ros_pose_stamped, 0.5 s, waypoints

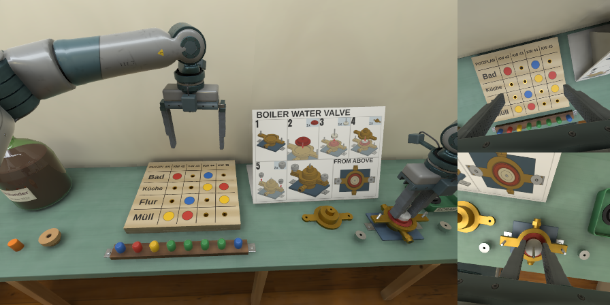R 518 -469 66, 0 0 -100, 9 -100 0, 35. L 624 114 209, 0 0 -100, 0 -100 0, 128. Base. Camera 141 2 564, 78 4 -62, 4 -100 0
right_pose: {position: {x: 0.5182, y: -0.4690, z: 0.0661}, orientation: {x: 0.999, y: 0.044, z: 0.000, w: 0.000}}
right_gripper: {position: 0.0348}
left_pose: {position: {x: 0.6243, y: 0.1142, z: 0.2086}, orientation: {x: -1.000, y: -0.001, z: 0.001, w: 0.001}}
left_gripper: {position: 0.1280}
base: {forward: 0.0000, left: 0.0000, turn_left: 0.000}

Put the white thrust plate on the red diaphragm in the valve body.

right_pose: {position: {x: 0.5181, y: -0.4690, z: 0.0681}, orientation: {x: 0.999, y: 0.044, z: -0.001, w: 0.000}}
right_gripper: {position: 0.0498}
left_pose: {position: {x: 0.6246, y: 0.1140, z: 0.2084}, orientation: {x: -1.000, y: 0.000, z: 0.001, w: 0.000}}
base: {forward: 0.0001, left: 0.0000, turn_left: 0.000}
